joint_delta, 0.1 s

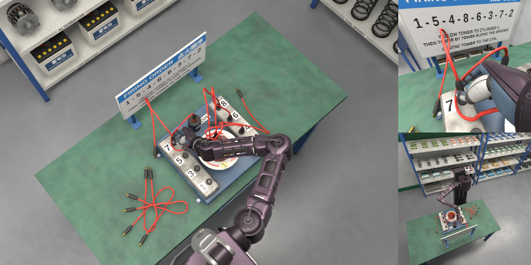R joints 74 69 -96 118 17 -47 137, 537 -226 123, 45 53 -72, 77 -64 0, 4, tips 14 28 104, 14 51 106, 5 38 53, -9 36 47, -18 35 43. Torso joints 652. Base. Camera 9 123 1744, 28 -25 -93, -66 -76 1

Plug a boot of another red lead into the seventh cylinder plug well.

R500498500500500499499496t500513496i502486495m500500501r500500501l500500500 B500500500
